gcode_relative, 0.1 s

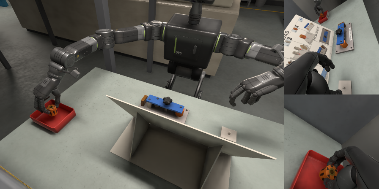R 764 -401 919, 14 -3 -99, 97 -17 14, 27, tips 15 27 124, 24 68 125, 6 69 125, -10 43 56, -22 41 51. L 467 303 1012, 0 0 -100, -47 88 0, 54, tips 15 -12 125, 23 -81 126, 6 -82 126, -10 -40 66, -21 -39 60. Base. Camera 1004 149 1426, -66 -32 -68, -44 90 1

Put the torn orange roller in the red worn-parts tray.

T1 G91 G1 X0.7 Y0.2 Z-6.9 A0.0 B0.0 C0.0 S11.9
T2 G91 G1 X0.1 Y-0.3 Z0.0 A0.0 B0.0 C0.0 S54.0
